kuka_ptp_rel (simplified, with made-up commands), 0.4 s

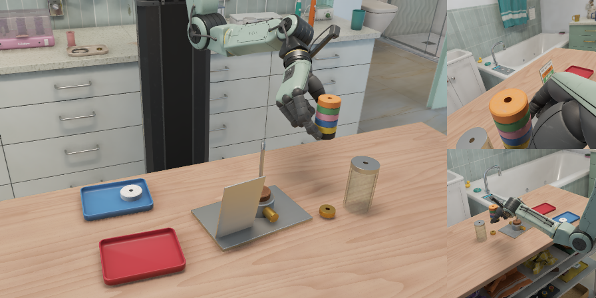R joints -24 11 97 -35 -65 99, 702 173 1009, 58 37 -72, 54 -84 0, 26, tips 19 24 149, 20 84 150, 8 54 76, -14 51 67. Torso joints 769. Camera 1489 -292 1438, -84 26 -48, 28 96 3

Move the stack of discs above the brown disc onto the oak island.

PTP_REL {A1 -0.87, A2 -0.80, A3 -11.13, A4 -4.78, A5 9.05, A6 9.07}
GRIP(10.7)
